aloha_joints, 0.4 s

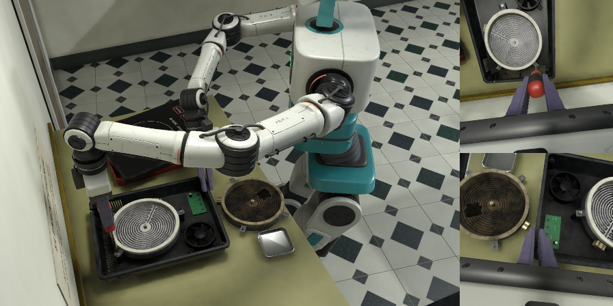R joints 84 -9 -103 72 -72 52 -42, 358 228 56, -21 45 -87, 91 42 1, 8. L joints 103 52 -100 53 -84 95 -150, 551 488 203, 0 0 -100, -48 88 -1, 27. Torso joints 363. Base. Camera 183 1137 1035, 9 -73 -68, -99 -12 0
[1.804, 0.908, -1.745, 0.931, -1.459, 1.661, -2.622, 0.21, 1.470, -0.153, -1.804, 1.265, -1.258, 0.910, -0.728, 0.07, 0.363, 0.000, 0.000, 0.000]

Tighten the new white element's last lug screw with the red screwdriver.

[1.834, 0.906, -1.798, 0.937, -1.430, 1.649, -1.835, 0.00, 1.468, -0.156, -1.800, 1.256, -1.252, 0.919, -0.741, 0.05, 0.362, 0.000, 0.000, 0.000]
